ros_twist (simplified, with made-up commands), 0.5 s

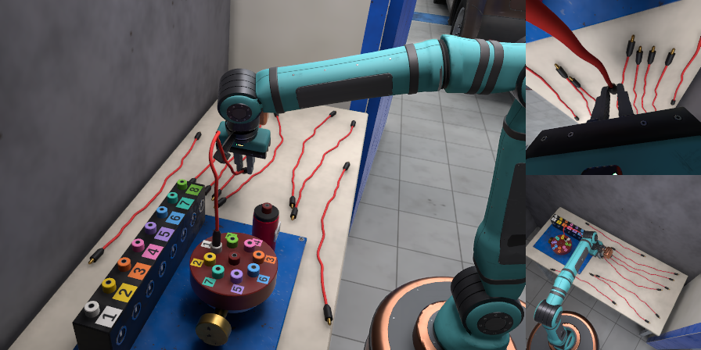R 686 -60 111, -5 -33 -94, 99 -15 0, 14. Base. Camera 599 834 704, 4 -83 -56, -99 -10 7

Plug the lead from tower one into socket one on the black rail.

twist: {linear: {x: 0.076, y: 0.204, z: 0.066}, angular: {x: 0.47, y: -0.04, z: 0.19}}
gripper: {position: 0.000}
cmd_vel: {linear: {x: 0.000, y: 0.000}, angular: {z: 0.000}}
